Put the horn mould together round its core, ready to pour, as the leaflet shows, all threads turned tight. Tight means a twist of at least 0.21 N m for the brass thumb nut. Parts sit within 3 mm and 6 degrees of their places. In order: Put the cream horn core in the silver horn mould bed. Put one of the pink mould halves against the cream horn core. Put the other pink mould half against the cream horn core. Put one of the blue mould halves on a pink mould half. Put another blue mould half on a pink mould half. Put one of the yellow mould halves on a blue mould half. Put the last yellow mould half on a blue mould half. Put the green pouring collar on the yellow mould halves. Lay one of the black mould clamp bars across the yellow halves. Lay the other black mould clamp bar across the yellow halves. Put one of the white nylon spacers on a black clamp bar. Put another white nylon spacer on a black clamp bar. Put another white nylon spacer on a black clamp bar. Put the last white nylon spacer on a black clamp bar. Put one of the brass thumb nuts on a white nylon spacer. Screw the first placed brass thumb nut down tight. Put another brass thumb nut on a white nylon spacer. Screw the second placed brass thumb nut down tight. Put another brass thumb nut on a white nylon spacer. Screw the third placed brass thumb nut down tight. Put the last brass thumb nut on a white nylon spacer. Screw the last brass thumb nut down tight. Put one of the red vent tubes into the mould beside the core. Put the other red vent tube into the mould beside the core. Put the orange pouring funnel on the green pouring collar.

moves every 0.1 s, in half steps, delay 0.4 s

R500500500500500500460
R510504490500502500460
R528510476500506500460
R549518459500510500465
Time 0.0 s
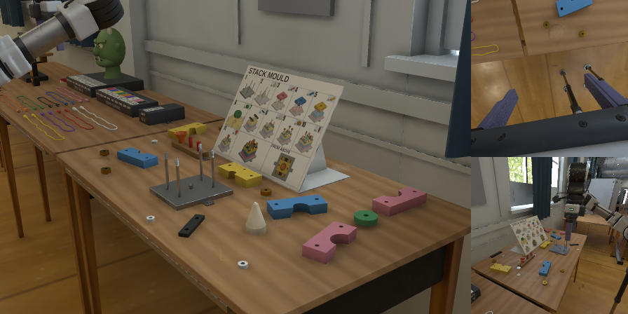C520 R366556641500600499565499424110e421522574

R564524446500514500500
R576530437500518500500
R583532432500522500500
R585532429500526500500
R583530428498528499500e516520391
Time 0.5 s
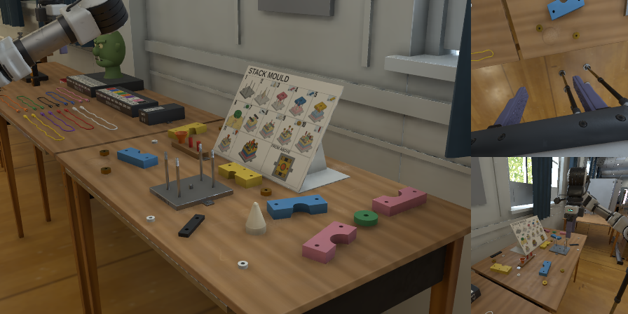C520 R375559634500600500559500420068e426525564

R583530428498528499500e498494382
R584532431500530500500e491496384
R585532429500532500500
R585532429498534499500
R585532429498534499500
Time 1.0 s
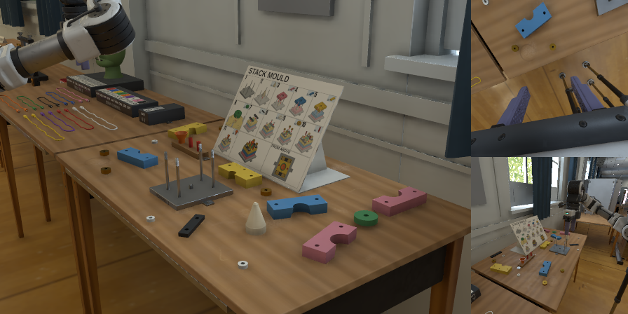C520 R397568616500600500539500408068e432531535

R583532428500536500500e470504408
R583532428500536500500e462490412
R583530428498536499500e465496425
R584530431498536499500e472512438
R585532429500538500500
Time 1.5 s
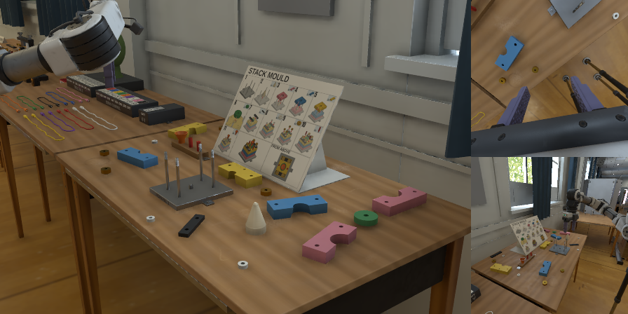C520 R419576597500600500509500400068e428535509

R585532429500538500500
R583532428500538500500
R582532430498538499500
R582532430500536497500
R582532430500536497500
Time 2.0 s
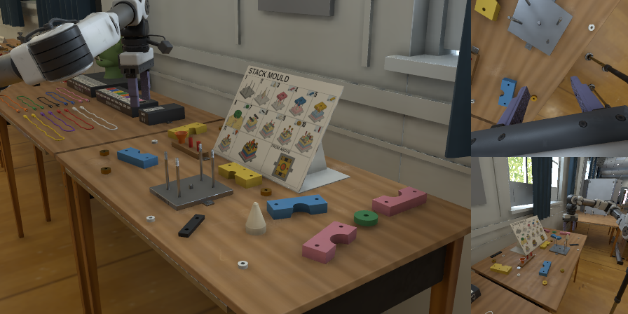C520 R442585578499600500475500403068e420538492

R583532428500536500500
R585530429500534500500
R585532429498534499500
R582532430498532499500
R582532430501530498500
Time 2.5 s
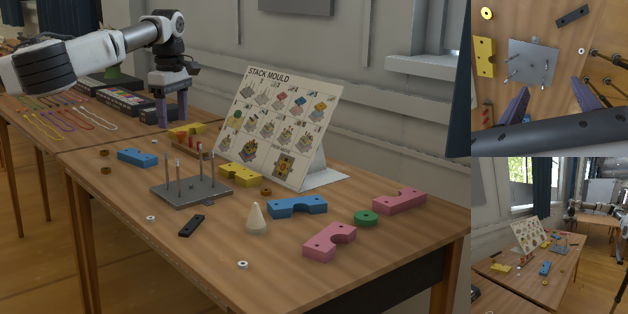C520 R464593560499600500444500417068e416543484

R584532431501530498500
R584534431500528497500
R580540433498526499500
R579544434498524499500
R571548444498520499500
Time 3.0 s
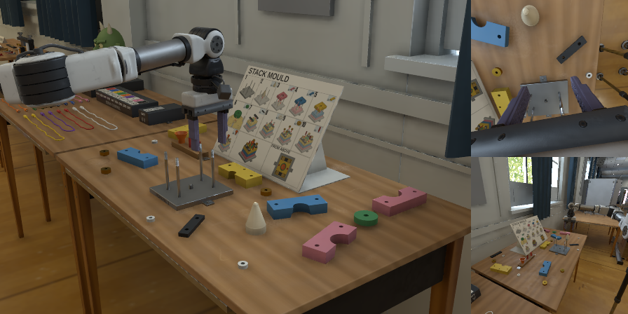C520 R484601543499600500424500435068e416547483

R557552456501516498500
R538548471501510498500
R521538486500506497500
R511524496
hold
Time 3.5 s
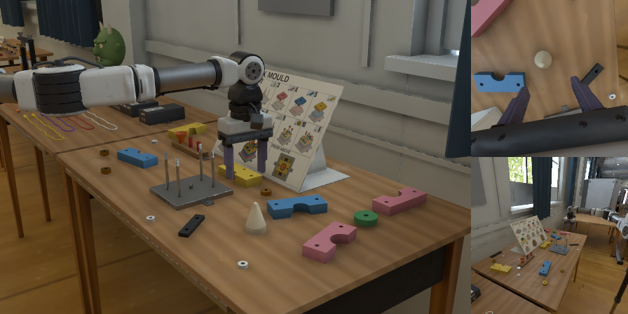C520 R506614525499600500411499455068e422555491

R500502500500500500500
hold
hold
R499510504
R495528509
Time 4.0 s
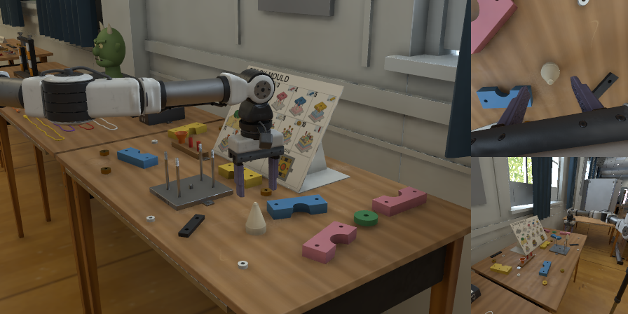C520 R509620523500600500410500457068e423558492

R495552509
R498572506
R498574503
R500558500
R500542500
R500534500
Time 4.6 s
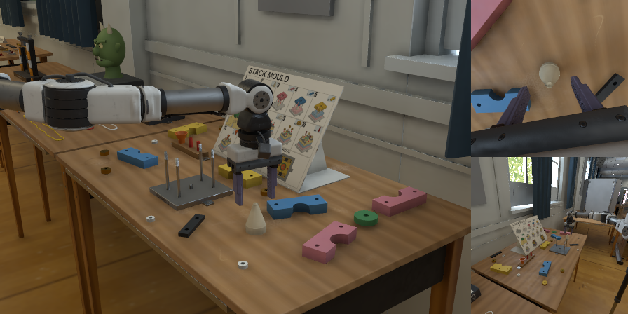C520 R508627524500600500410500457068e423561492

R500528500
R500518500
R500510500
hold
hold
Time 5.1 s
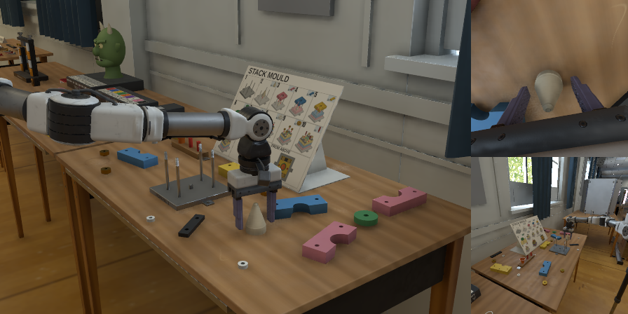C520 R508641525500600500410500457068e424569493

R500500500500500500460
R500500500500500500460
R500500500500500500460
hold
R500500500500500500460
R500500500500500500490
R500500500500500500490
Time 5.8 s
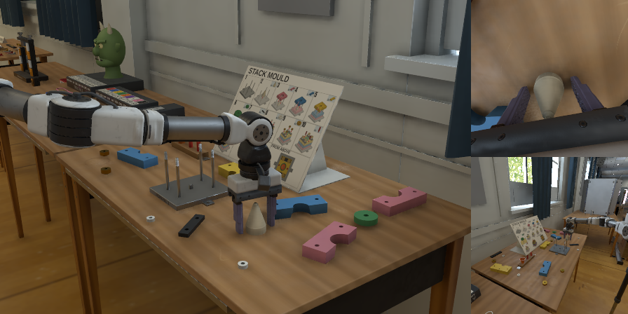C520 R508643525500600500410500457060e424569494

R500500500500500500490
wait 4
R500488500
R499470502500498500500
R493442510500484500500
R484420523500466500500
R471416541500450500500
R458424558500438500500
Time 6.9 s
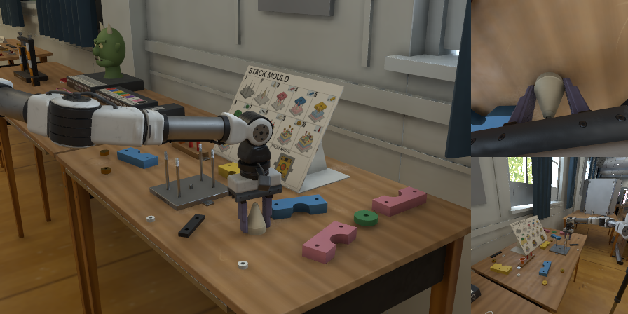C520 R508641525500600500410500457045e423568493

R449436569499430502500
R444446576499424502500
R440456580499418502500
R439462582500416500500
R438466584500418503500
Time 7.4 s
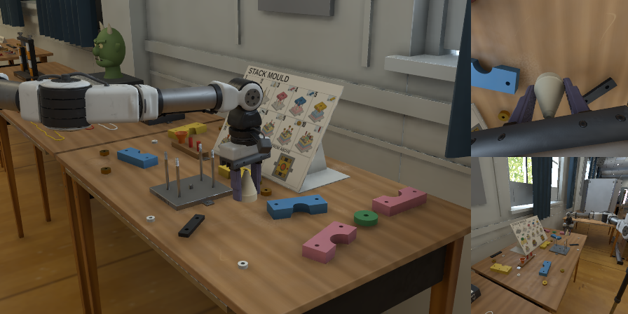C520 R500622534501600500434501425045e421557489

R440468585500420503500e507490513
R440470585500424500500e513494520
R438474584500430500500
R437480585500440500500
R442494582500450500500
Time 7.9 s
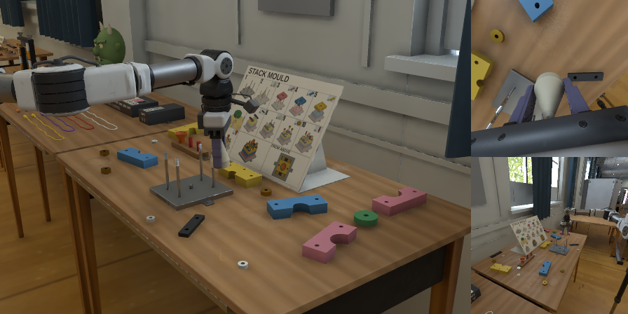C520 R484611555500600500503500400045e422552490

R461536553499470502500
R484578521499488502500
R498584503502498501500
R500564500
R500544500
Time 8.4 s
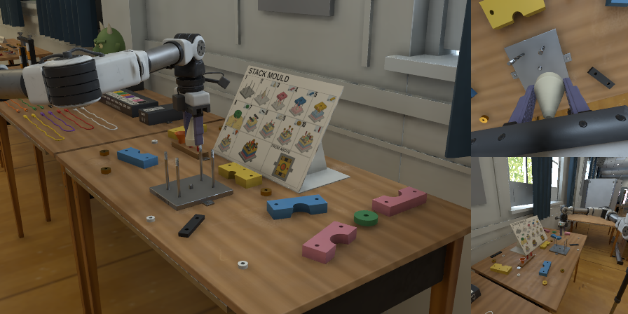C520 R468607577501600500556499417045e426552497

R501536498
R503524500
R501516498
R500508500
hold
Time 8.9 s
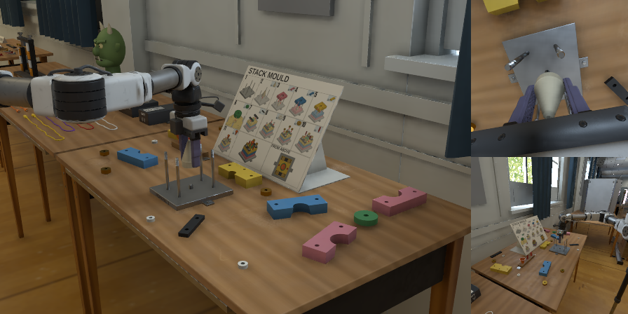C520 R467624578500600500558500418045e426560497

hold
hold
R496516502
R494532505502500501500
R494536505
R496528502
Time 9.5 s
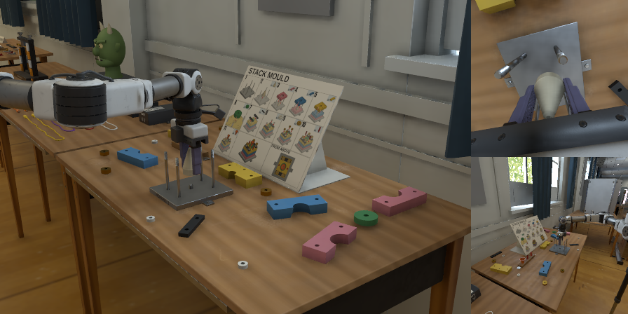C520 R467628578500600500557500418045e426561497

R499518502
R499512502
R500508500
R500508500
R500510500
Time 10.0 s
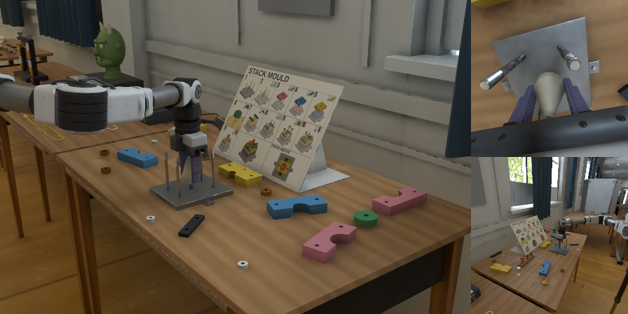C520 R466635579499600501557501418045e426565498

R500512500
R500512500
R500508500
R500504500
hold
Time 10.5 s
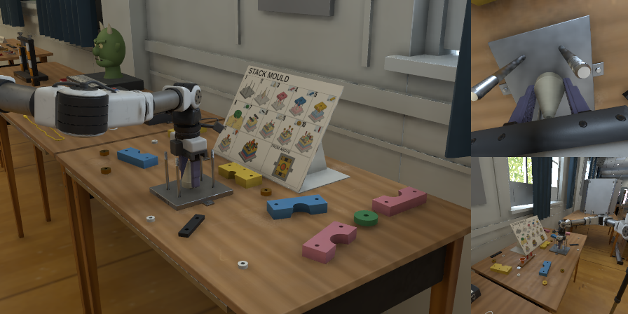C520 R466637579499600501557501418045e426566498

hold
hold
R500500500500500500510
R500500500500500500508
hold
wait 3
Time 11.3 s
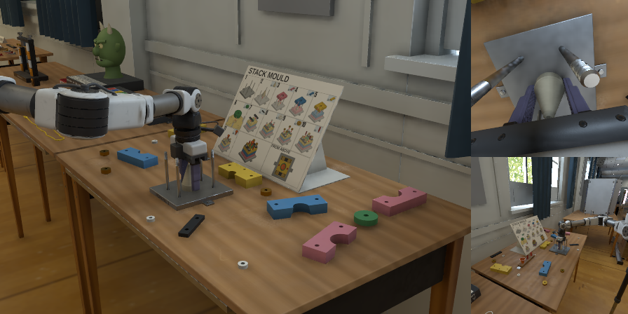C520 R466639579499600501557501418045e426567498

R500494500
R500482500
R500456500
R500424500e498470493
R500400500
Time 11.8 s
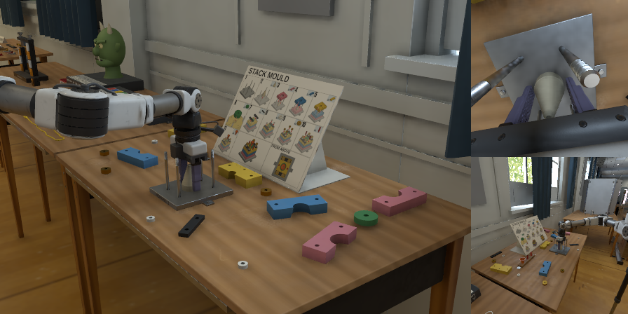C520 R466639579499600501557501418053e426567498

R500392500
R497398498500508500500
R494414495500524500500
R490442493500546500524
R488474493502568501500
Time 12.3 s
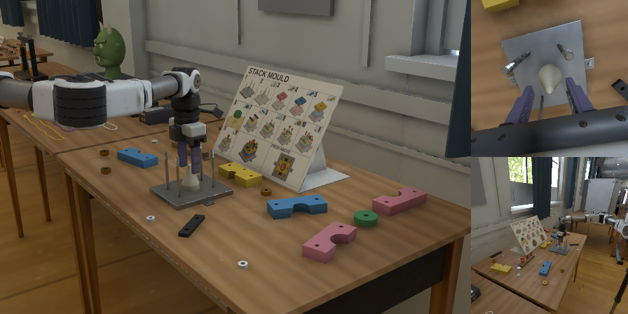C520 R466621579500600501557501418053e426557497

R486494492500584503500
R487500490500588503500
R487500490500590500500
R489500491500590500500
R489500491500590500500
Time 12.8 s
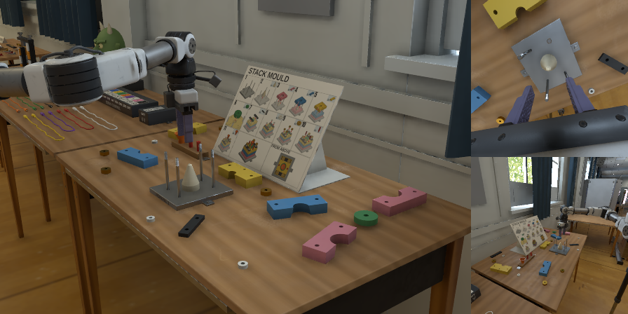C520 R464605577500600501522501402053e424549495

R490500493502588501500
R490500493502588501500
R492500491500590500500
R489500491500590500500
R489500491502588501500
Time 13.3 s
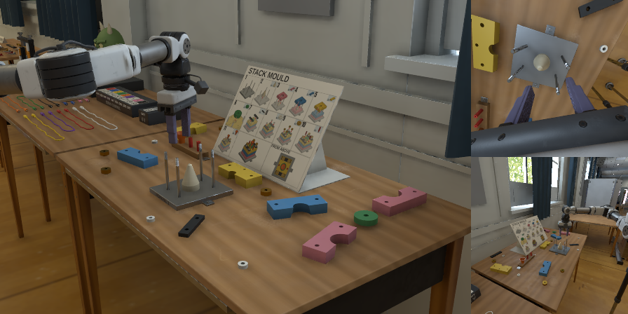C520 R461605575500600501443501418061e422546492

R489500491502588501500
R487500490499590502500
R487500490499584502500
R487500490500572500500
R489500491500556500500
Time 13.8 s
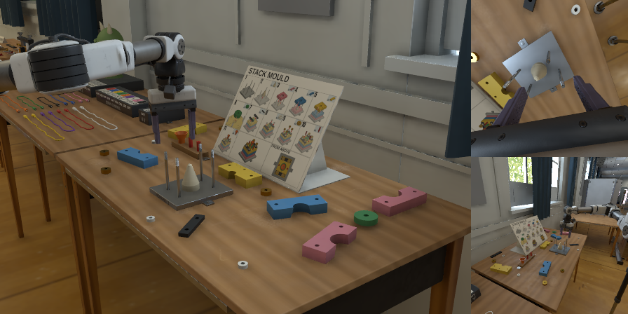C520 R458605573500600501401500485077e420542490

R492500494500540500500
R495500496500524500500
R498500499500510500500
hold
hold
